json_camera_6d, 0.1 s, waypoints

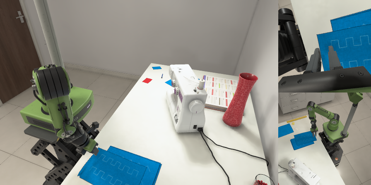R -225 288 888, 17 60 78, 90 24 -37, 23. Camera 788, 0 -83 -56
{"arm": {"position": [-0.225, 0.288, 0.888], "rotation": [0.408, -0.767, 0.496, 0.898, 0.237, -0.372], "gripper": 0.023}}

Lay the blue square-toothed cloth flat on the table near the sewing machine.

{"arm": {"position": [-0.216, 0.273, 0.909], "rotation": [0.369, -0.886, 0.281, 0.890, 0.250, -0.382], "gripper": 0.023}}
